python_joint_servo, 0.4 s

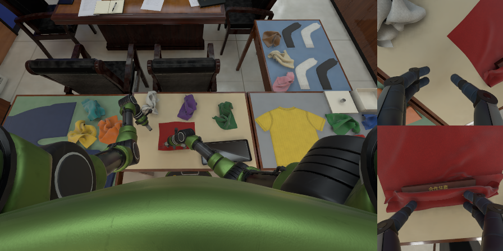R joints -43 0 70 40 -47 111, 330 84 814, 0 0 -100, 0 -100 0, 89, tips 0 -54 145, 12 53 147, -12 53 147. L joints 15 13 59 20 -108 31, 456 282 852, 0 0 -100, -71 -71 0, 40, tips 0 29 146, 12 -28 147, -12 -28 147. Torso joints 828. Base. Head 0 69. Camera 89 1 1808, 36 0 -93, 0 -100 0
right.servo_j([-0.754, -0.007, 1.213, 0.698, -0.820, 1.936])
right.gripper.move(0.089)
right.move_thumb(0.000, -0.054, 0.145)
right.move_index(0.012, 0.053, 0.147)
right.move_middle(-0.012, 0.053, 0.147)
left.servo_j([0.255, 0.232, 1.037, 0.347, -1.876, 0.533])
left.gripper.move(0.040)
left.move_thumb(0.000, 0.029, 0.146)
left.move_index(0.012, -0.028, 0.147)
left.move_middle(-0.012, -0.028, 0.147)
torso.move(0.828)
base.move(0.000, 0.000, 0.000)
head.move(0.000, 1.198)

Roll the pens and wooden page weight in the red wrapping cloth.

right.servo_j([-0.724, 0.028, 1.171, 0.710, -0.831, 1.902])
right.gripper.move(0.090)
right.move_thumb(0.000, -0.054, 0.146)
